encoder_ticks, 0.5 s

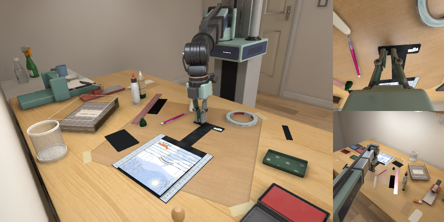R joints -31 84 116 128 4 -83 22, 643 383 22, -2 7 -100, -15 99 8, 12. Torso joints 582. Camera 1151 822 382, -56 -70 -44, -76 64 -5
1690,3004,116,128,2096,1104,2302,12,582

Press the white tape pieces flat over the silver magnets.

1778,2977,103,114,2368,1181,2155,12,582
